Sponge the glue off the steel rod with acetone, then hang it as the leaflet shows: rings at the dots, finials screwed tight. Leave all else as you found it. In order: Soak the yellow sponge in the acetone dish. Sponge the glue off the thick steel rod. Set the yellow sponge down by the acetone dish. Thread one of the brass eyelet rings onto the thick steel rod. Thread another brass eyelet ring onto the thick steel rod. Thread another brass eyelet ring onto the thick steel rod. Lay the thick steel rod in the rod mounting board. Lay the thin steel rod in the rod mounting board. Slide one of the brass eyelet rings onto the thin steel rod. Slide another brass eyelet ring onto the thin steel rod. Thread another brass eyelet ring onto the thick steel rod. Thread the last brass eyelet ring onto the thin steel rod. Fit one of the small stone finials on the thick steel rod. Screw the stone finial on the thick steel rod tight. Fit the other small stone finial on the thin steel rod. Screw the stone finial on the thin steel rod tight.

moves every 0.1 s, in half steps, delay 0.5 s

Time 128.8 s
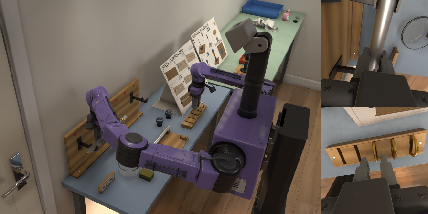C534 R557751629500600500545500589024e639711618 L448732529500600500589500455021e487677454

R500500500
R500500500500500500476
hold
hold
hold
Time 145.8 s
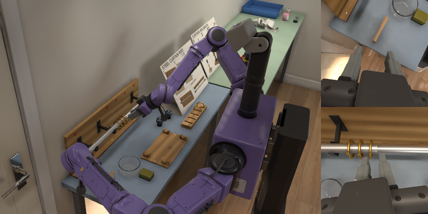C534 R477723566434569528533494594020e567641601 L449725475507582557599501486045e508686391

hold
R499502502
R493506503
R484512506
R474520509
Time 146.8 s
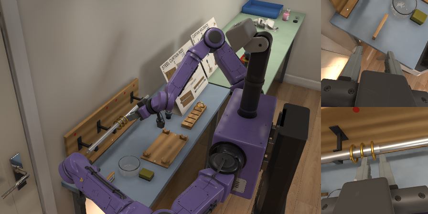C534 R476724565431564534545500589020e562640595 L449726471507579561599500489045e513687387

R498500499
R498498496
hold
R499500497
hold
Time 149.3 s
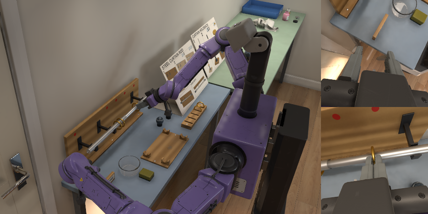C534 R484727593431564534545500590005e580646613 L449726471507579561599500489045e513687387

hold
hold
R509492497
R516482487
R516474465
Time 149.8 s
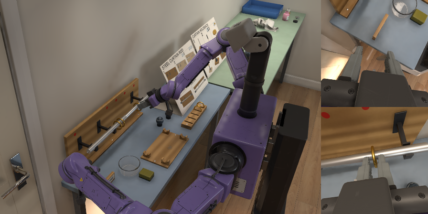C534 R486729595431564534545500589016e582647615 L449726471507579561599500489045e513687387

R507470440
R483476414
R461486394e416472431
R444496383e399478417
R437500378e398488412
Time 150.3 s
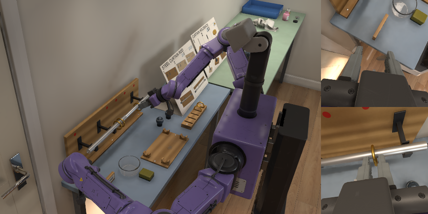C534 R487728594431564534545500589016e583647615 L449726471507579561599500489045e513687387

R440500385e409494413
R444502400e423502421
R451510433e441512444
R455520467e455522467
R462526496e467526488
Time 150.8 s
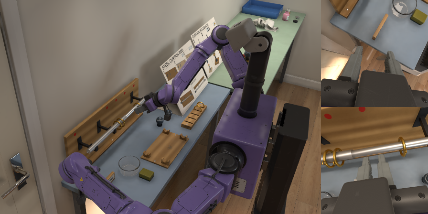C534 R482724576432564535545500589016e573641605 L449726471507579561599500489045e513687387

R468524508e478524497
R482518509500500500500e486516500
R492510504500500500484
R497502501
R499498497
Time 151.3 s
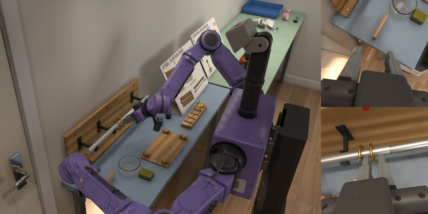C534 R471726561432564535545500589016e558642591 L449726470507579561599500489045e513687387

hold
hold
hold
hold
R500500500
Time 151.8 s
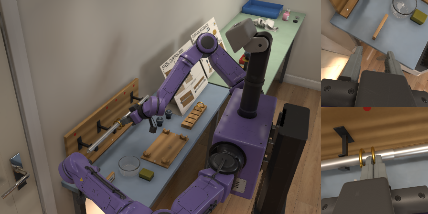C534 R468729562432564534545500589005e555645590 L449726471507579561599500489045e513687387

hold
hold
R506492506
R512486515
R523486537
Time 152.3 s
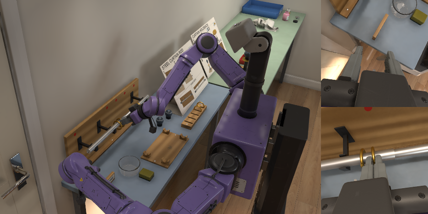C534 R468728561432565534545500589005e555644590 L449726471507579561599500489045e513687387

R533492558
R539498572
R541500576e554502560
R535500567
R528500552
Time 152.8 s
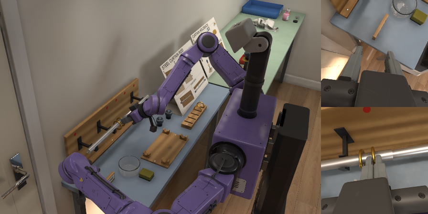C534 R469727562432564534545500589005e556644591 L449726471507579561599500489045e513687387

R516508530
R510514514
hold
R502508501500500500511
hold
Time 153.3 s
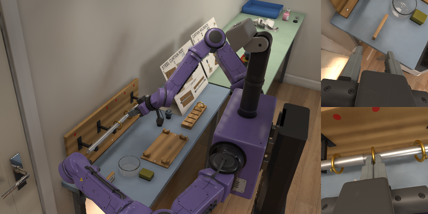C534 R476727576432564534545500589005e565643601 L449726471507579561599500489045e513687387

R500502500
hold
hold
hold
hold
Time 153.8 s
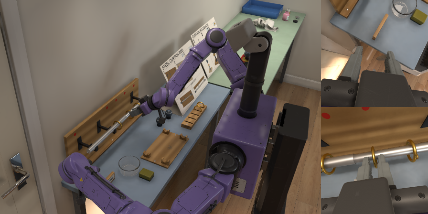C534 R477728579432564534545500589016e567644603 L449726471507579561599500489045e513687387

hold
R509492497
R515482488
R515474467
R507470442
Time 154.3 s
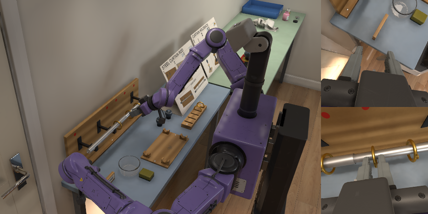C534 R477729579432564534545500589016e567644604 L449726471507579561599500489045e513687387

R485478418
R463488401e440492428
R448496398e430504424
R446504408
R451512440
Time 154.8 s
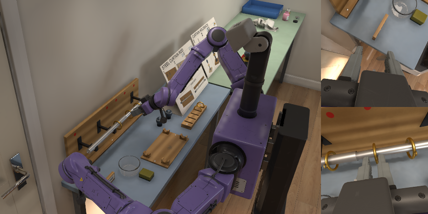C534 R479726576432564534545500589016e568642603 L449726471507579561599500489045e513687387

R457522471
R463526497
R471526507
R482516509
R491508506500500500484
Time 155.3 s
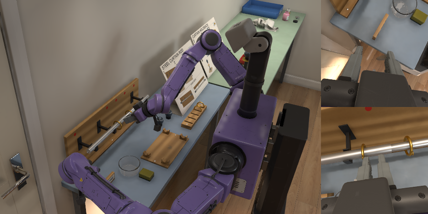C534 R473724559432564535545500589016e558641590 L449726471507579561599500489045e513687387

R497502501
R499500497
hold
hold
hold
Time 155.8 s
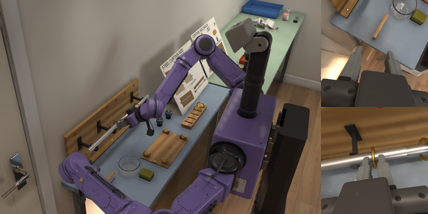C534 R465729556432565534545500589016e552645585 L449726471507579561599500489045e513687387

hold
R500500500
hold
hold
hold
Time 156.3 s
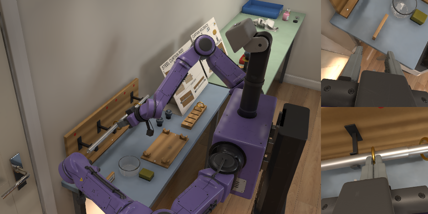C534 R465729556432565534545500589005e552645585 L449726471507579561599500489045e513687387

R503494502
R506488506
R514488519
R519490529
R520496535e522496532
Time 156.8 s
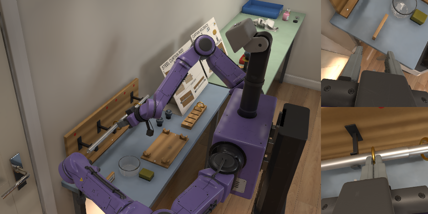C534 R465729556432565534545500589005e552645585 L449726471507579561599500489045e513687387

R516498530
R509504518
R504510508
hold
R502506501500500500511
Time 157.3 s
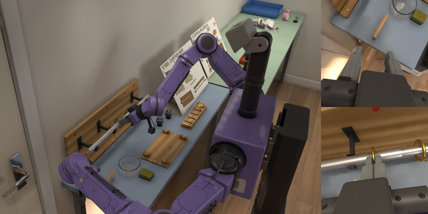C534 R467727559432565534545500589005e554643587 L449726471507579561599500489045e513687387

hold
hold
hold
hold
hold
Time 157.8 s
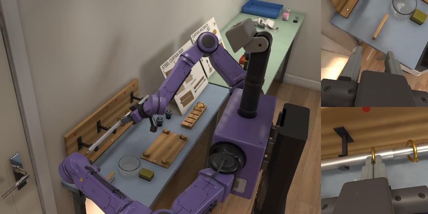C534 R469728562432565534545500589005e556644590 L449726471507579561599500489045e513687387

hold
hold
hold
hold
hold
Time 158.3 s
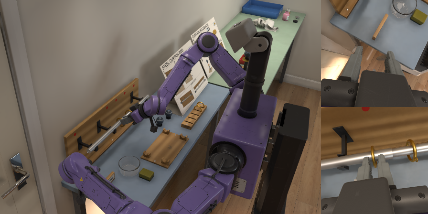C534 R469728562432565534545500589016e556644590 L449726471507579561599500489045e513687387

R511490495
R526480491
R554470495498500496500
R583470510496500492500
R609486547491500482500e590478570
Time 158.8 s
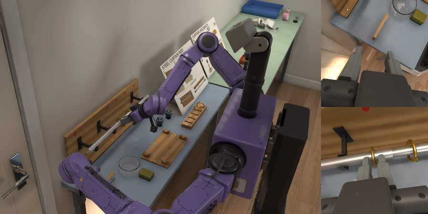C534 R469728562432565534545500589016e556644590 L449726471507579561599500489045e513687387

R627506580488500475500e613498600
R636522606485500468500e635520618
R638530617482500466500e651540616
R637532619481502463500e663560609
R636534620481502463500e672584599
